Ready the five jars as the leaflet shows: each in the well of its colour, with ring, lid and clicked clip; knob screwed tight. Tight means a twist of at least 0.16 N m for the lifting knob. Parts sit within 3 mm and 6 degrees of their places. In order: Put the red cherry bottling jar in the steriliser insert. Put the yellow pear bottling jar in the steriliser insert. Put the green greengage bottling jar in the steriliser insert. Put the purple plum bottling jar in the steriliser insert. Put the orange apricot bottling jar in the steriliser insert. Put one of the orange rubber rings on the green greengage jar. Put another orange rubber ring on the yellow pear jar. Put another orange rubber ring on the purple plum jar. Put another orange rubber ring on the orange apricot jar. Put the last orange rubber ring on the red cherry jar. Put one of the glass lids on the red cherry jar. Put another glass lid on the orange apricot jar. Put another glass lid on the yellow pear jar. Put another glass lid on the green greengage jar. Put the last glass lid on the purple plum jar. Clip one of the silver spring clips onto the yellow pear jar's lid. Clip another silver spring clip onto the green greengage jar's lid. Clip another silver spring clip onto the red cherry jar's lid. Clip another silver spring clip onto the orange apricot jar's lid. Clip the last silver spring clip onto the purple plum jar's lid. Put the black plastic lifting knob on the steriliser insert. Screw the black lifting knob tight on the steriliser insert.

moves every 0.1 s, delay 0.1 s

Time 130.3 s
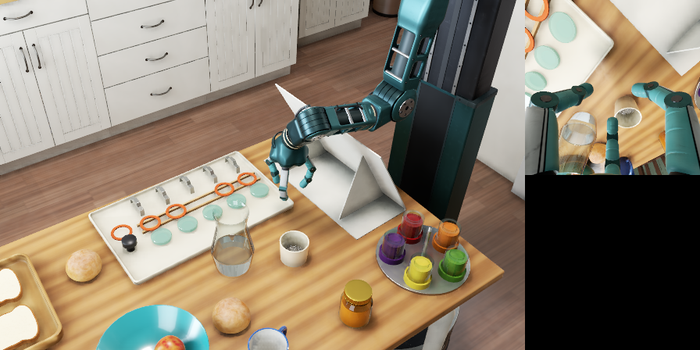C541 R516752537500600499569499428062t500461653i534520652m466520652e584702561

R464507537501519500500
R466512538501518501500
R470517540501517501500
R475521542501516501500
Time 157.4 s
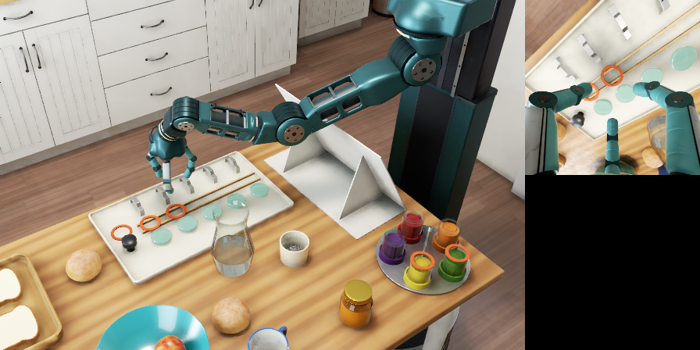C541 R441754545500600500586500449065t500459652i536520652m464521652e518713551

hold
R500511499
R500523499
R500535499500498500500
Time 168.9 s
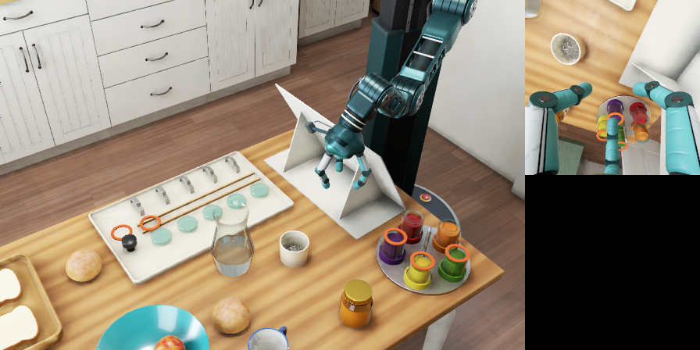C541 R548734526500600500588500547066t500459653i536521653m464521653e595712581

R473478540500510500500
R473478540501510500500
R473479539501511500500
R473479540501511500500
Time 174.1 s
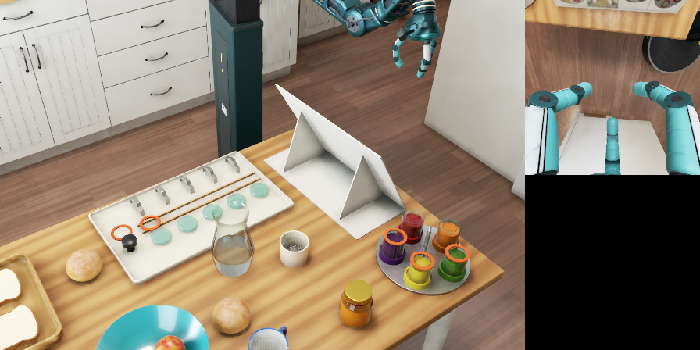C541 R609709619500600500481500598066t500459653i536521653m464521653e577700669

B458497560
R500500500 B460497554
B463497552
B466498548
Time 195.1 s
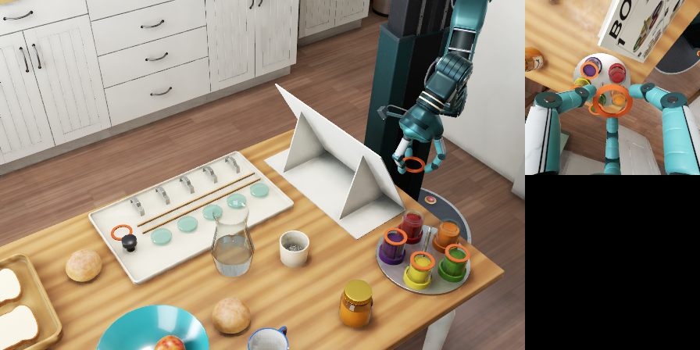C541 R593724523500600500581500559053t500466652i530517652m469518652e624712578

R534542492500492499500t500503499i497497499m503498499
R533542492500492500500t500502499i498498499m502498499
R533542492499492500500
R532541492499492500500i498498499m503498499
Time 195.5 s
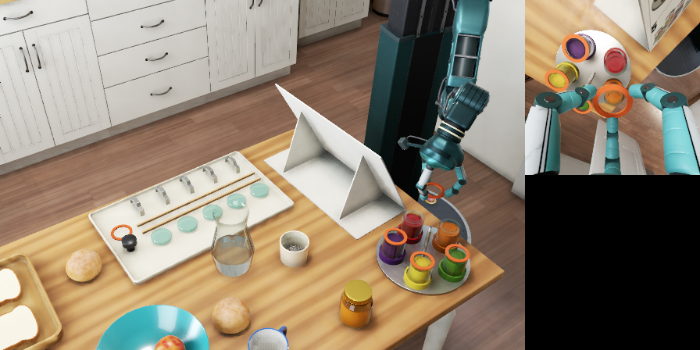C541 R608742519500600501573499568053t500466652i530517652m469518652e634722584

R531539492500493500500t500504499i495496499m505496499
R524532494500495500500t500506499i493495498m507495498
R515525496499496500500i493495498m507495498
R507514498t500505499i494496498m506495498
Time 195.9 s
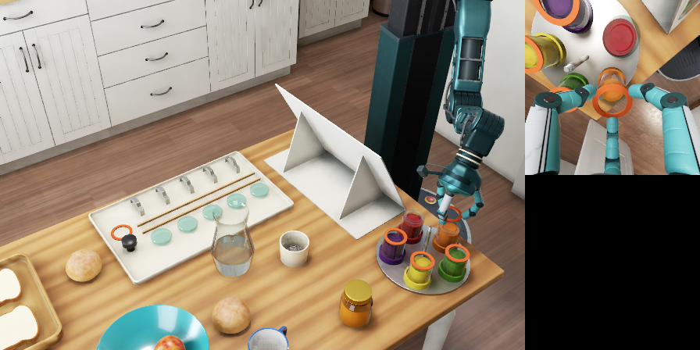C541 R620757516500600501567499574053t500466652i530517652m470518652e640727589

Rt500504499i496497499m504496499
Rt500502499i497497499m503497499
Ri499498500m502498500
Rt500501500i500499500m501499500
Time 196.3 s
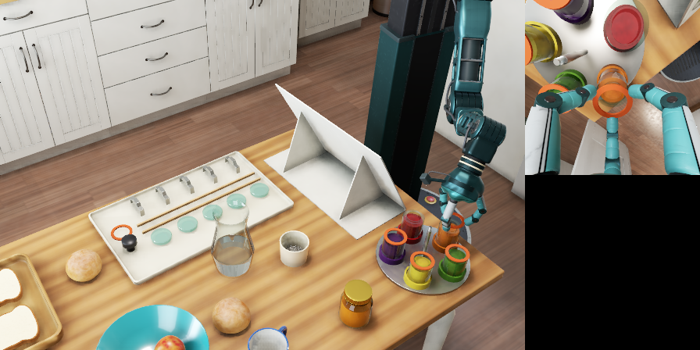C541 R622762516500600500565500576052t500466652i530517652m470518652e641728591

R499505500t500503499i498498499m502498499
R498511500i497497499m504497499
R498513501i497497499m503497499
R499511500t500504500i496496499m505496499
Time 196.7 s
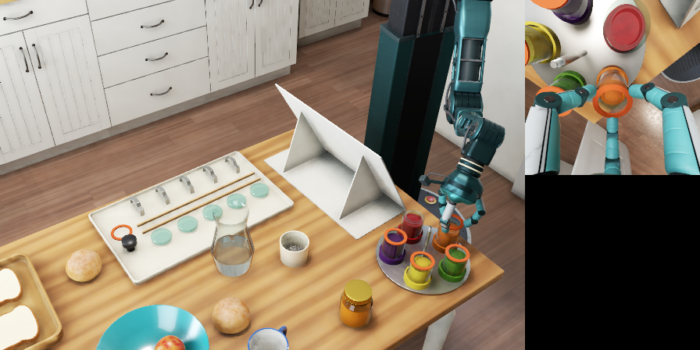C541 R622763516500600500565500576053t500466652i530517652m469518652e641729591

R500507500t500505499i494496498m506496498
Ri494495498m506496498
Rt500499500i500499500m500499500
Ri501500500
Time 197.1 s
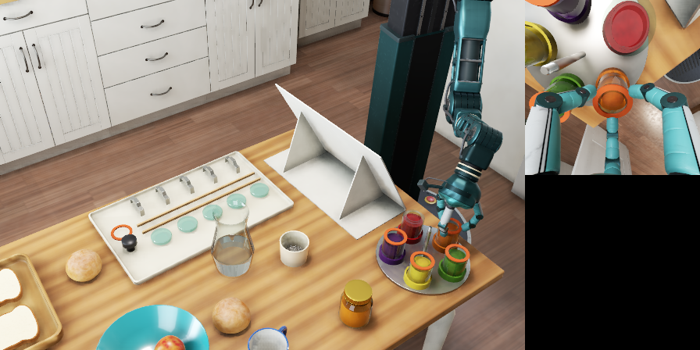C541 R622767516500600500565500576052t500466652i530517652m470517652e641729592

hold
R500500500t500501500
R500499500
R500498500t500499500m499500500
R500497500t500498500i501501500m498501500
R499489500t500497500i502501500m498501500
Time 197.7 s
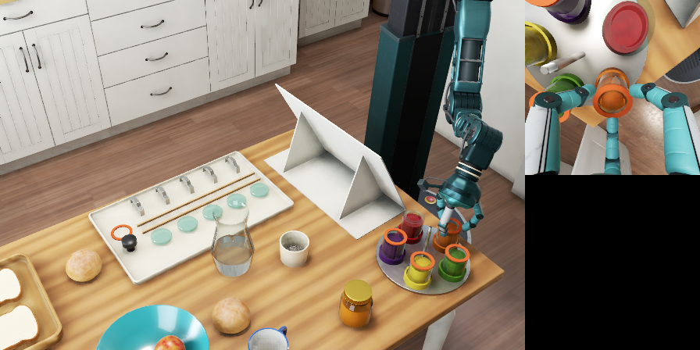C541 R622767516500600500565500576055t500464653i531518652m468518652e641729592

R497478501t500495500i504502500m496502500
R489468503500502500500i504502500
R479463506501503500500
R472461508501504500500
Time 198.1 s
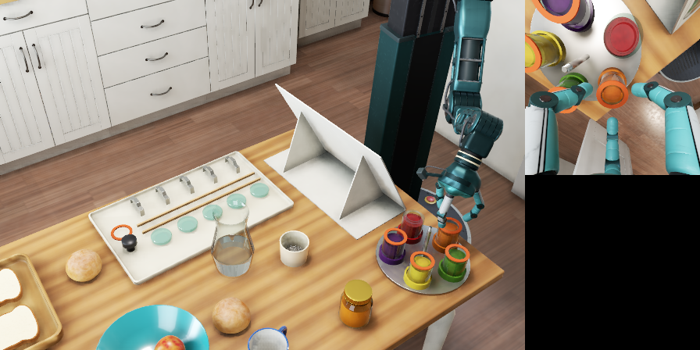C541 R619756517500600499566500575064t500459653i534520652m465520652e640728590

R468461508500504500500
R467461509500504500500
R467461509501504500500
R467461509501505500500
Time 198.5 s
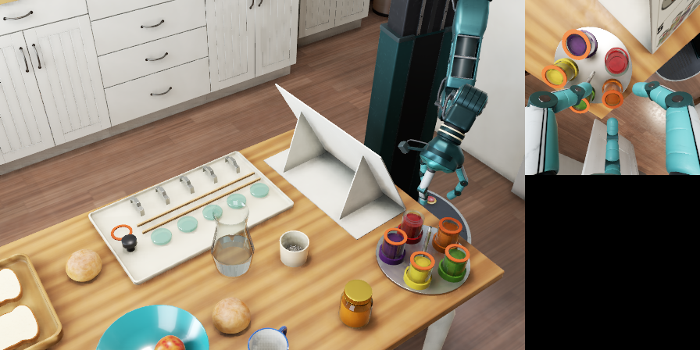C541 R607742520500600500570500572065t500459653i535520652m464521652e633722585

R467461509500505500500
R467462510500504500500
R467462511500504500500
R468465512501505500500
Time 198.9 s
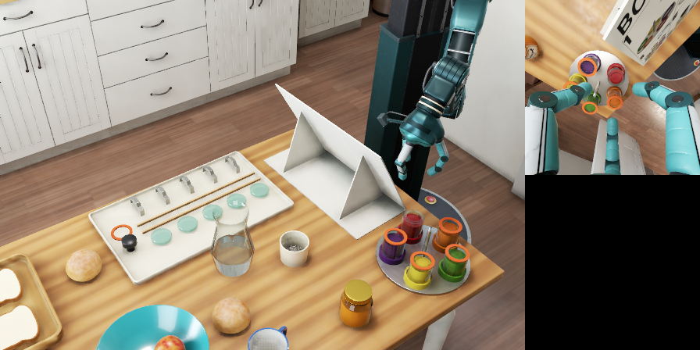C541 R591723524500600500575500566065t500459653i535520652m464521652e623714579

R469468513501505500500
R474476513500504500500
R481484511500503500500
R490492506
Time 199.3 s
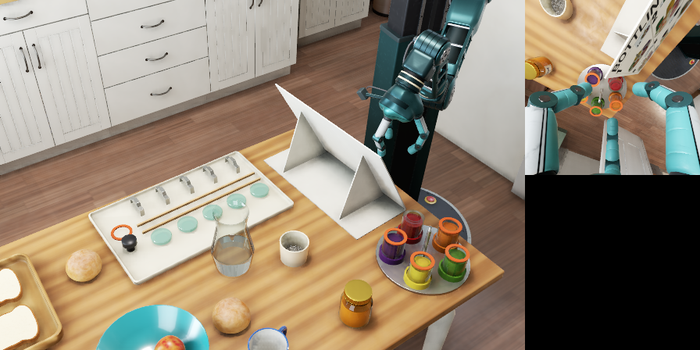C541 R579711529501600500579500561065t500459653i535520652m464521652e613705577

R497497502
hold
hold
hold
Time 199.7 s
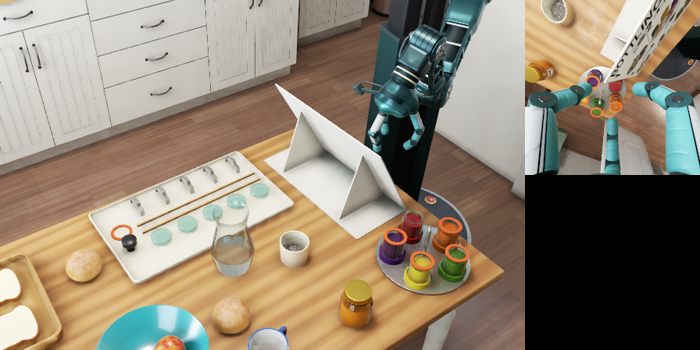C541 R577710530500600500580500561065t500459653i535520652m464521652e611704577

B498500502
B495500507
B490500513
B486500518
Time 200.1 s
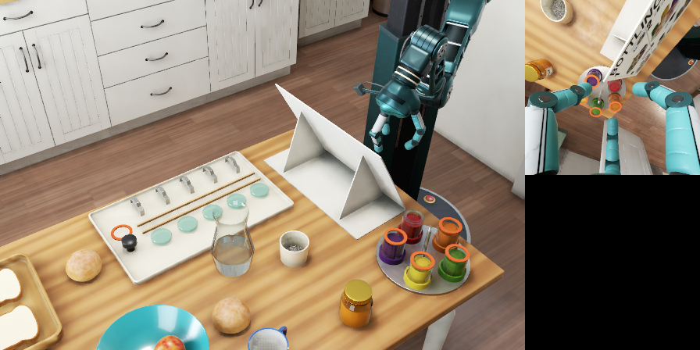C541 R578710530500600500579499562065t500459653i535520652m464521652e612704577

B482500523
B478499528
R500500500 B474499534
R501500500 B470499538
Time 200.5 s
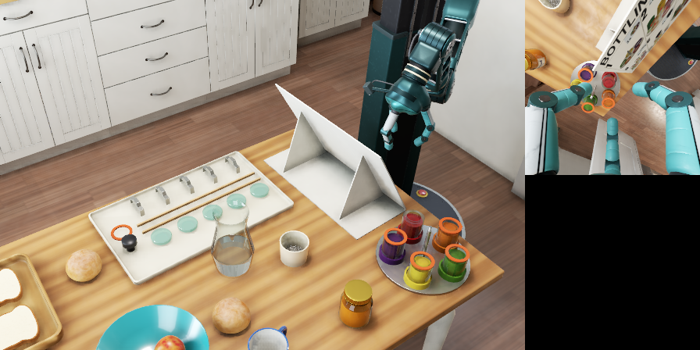C541 R585710533500600500574500568065t500459653i535520652m464521652e614704582

B466499542
B462499548
B459498554
B456498559
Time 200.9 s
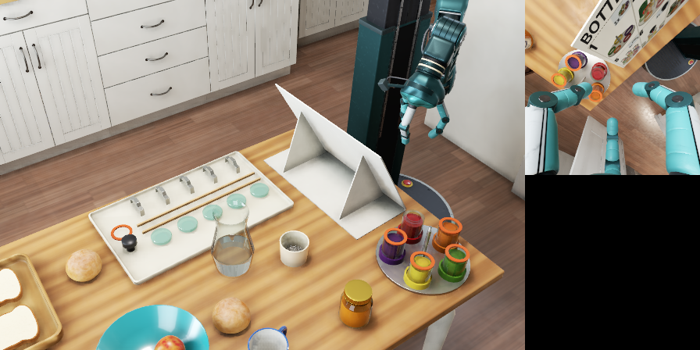C541 R595710541500600500564500577065t500459653i535520652m464521652e618704592

B452497562
R500500500 B449497565
B447497569
B445496572
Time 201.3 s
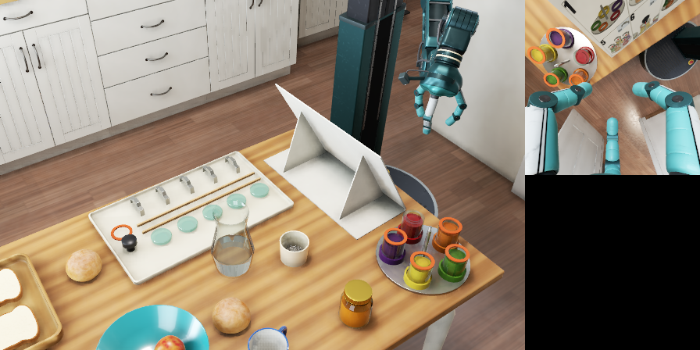C541 R607710551500600500551500586065t500459653i535520652m464521652e621704607

R500500500 B442496577
B440496578
B438495580
B437495583
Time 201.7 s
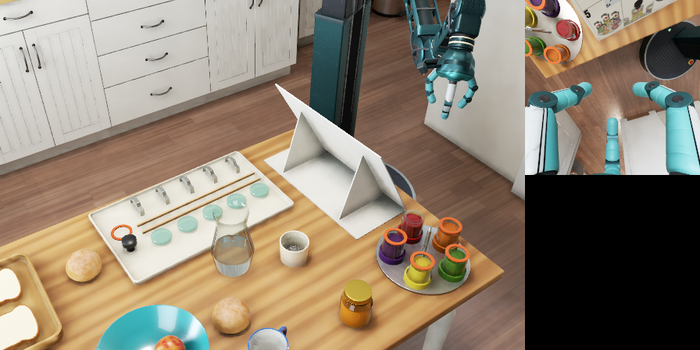C541 R621710570500600500527500596065t500459653i535520652m464521652e620704626

B436495584
B435495584
B433494586
B433494587
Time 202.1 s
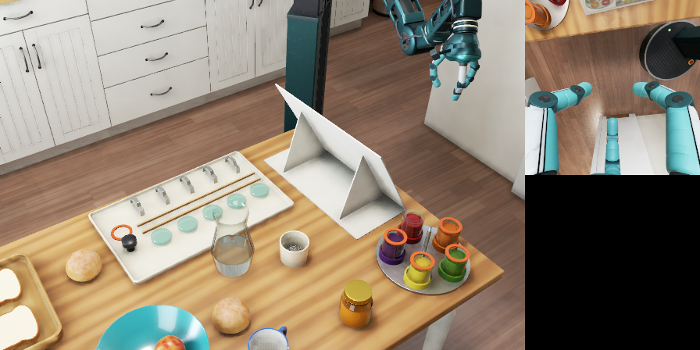C541 R630710593500600500502500600065t500459653i535520652m464521652e615704646

B433494586
B433494585
B433494586
B434494585
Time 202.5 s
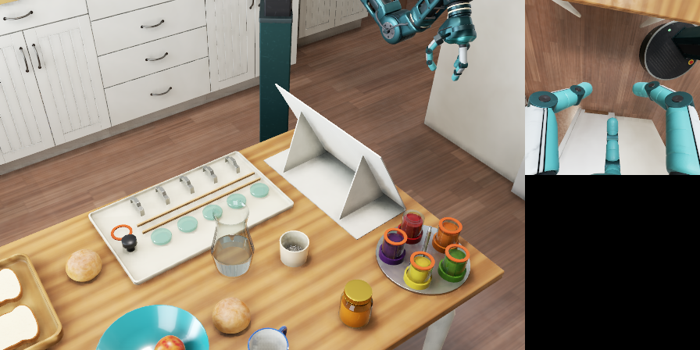C541 R632710617500600500476500597065t500459653i535520652m464521652e604704665

B435494584
B437494582
B438494580
B439495577
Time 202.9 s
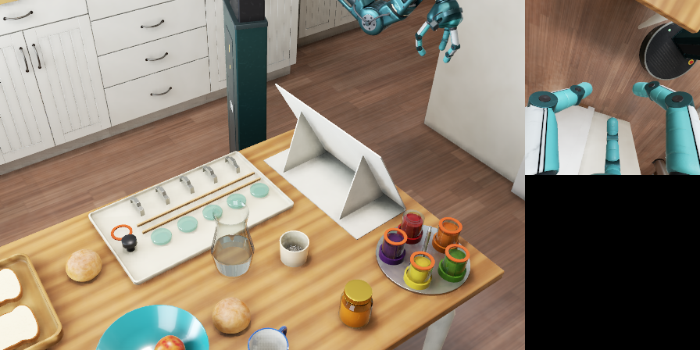C541 R629710641500600500452500588065t500459653i535520652m464521652e590704680

B441495574
B443495571
B446496568
B448496563
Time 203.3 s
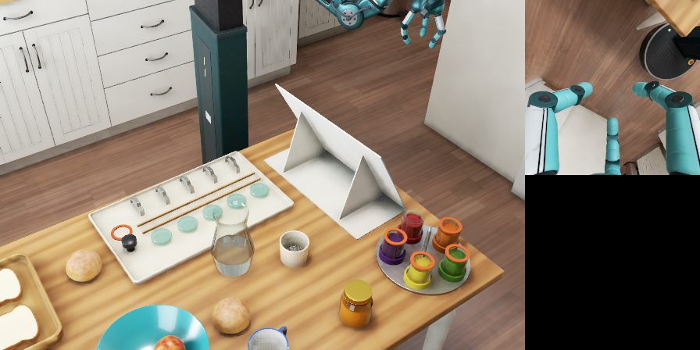C541 R620710661500600500433500574065t500459653i535520652m464521652e573704690

B451496560
B454497556
R500500499 B458497550
B461498546
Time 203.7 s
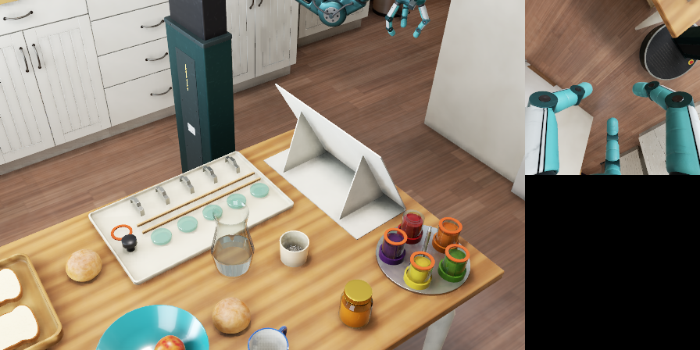C541 R612710674500600500422500562065t500459653i535520652m464521652e558704696

B464498541
B468498536
B472499532
R501500500 B476499525
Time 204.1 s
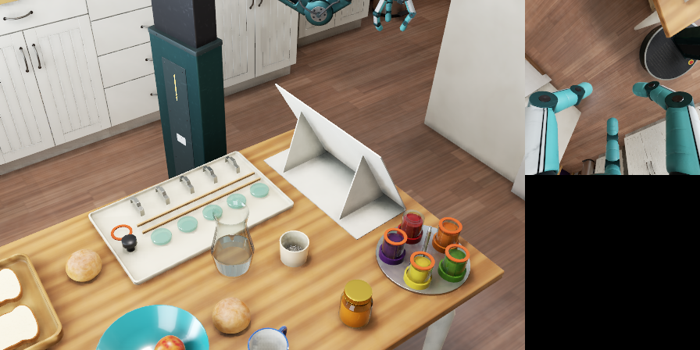C541 R601710685500600500413500549065t500459653i535520652m464521652e546704697

B480499521
B484499517
B488499513
R500500500 B492500508
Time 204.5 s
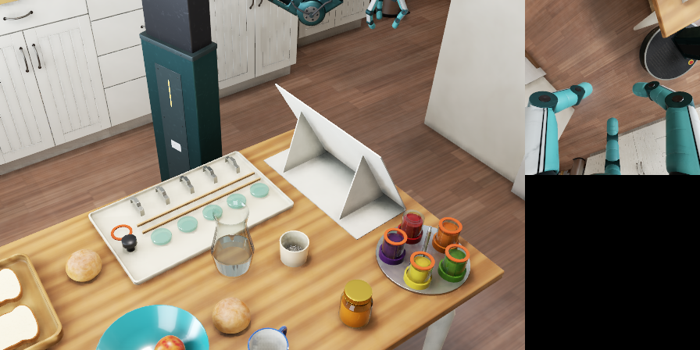C541 R596710688500600500410500543065t500459653i535520652m464521652e539704697

B496500504
B496500498
R501501500 B489500488
B479500472
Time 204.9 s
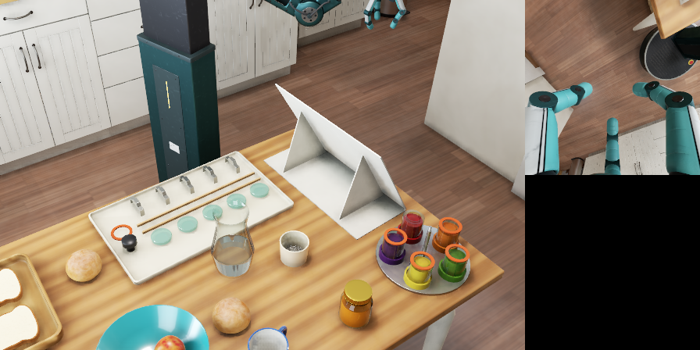C541 R595710687500600500409500542065t500459653i535520652m464521652e538704696

B469501455
R497498494 B460502439
B453503429
B447504422
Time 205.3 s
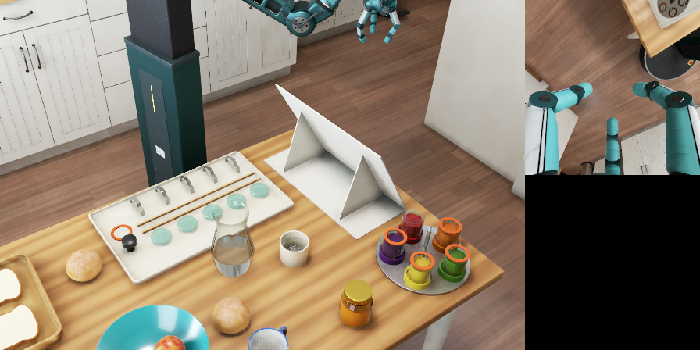C541 R585710659499600500415499553065t500459653i535520652m464521652e531704678

R499499500500501499500 B443505417
B441506415
B442506417
B443506422
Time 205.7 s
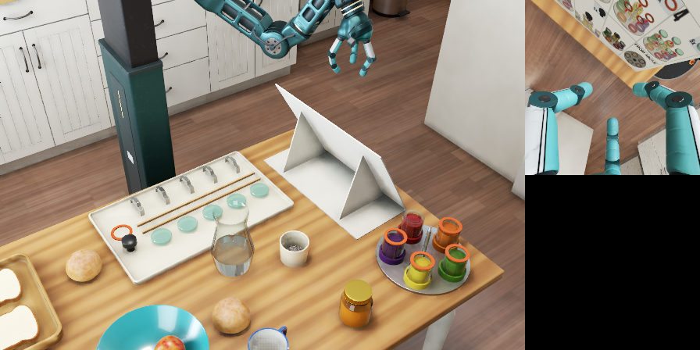C541 R564710617500600500428500569065t500459653i535520652m464521652e512704644

B447505430
B453505439
R501500503 B461504449
B470503462
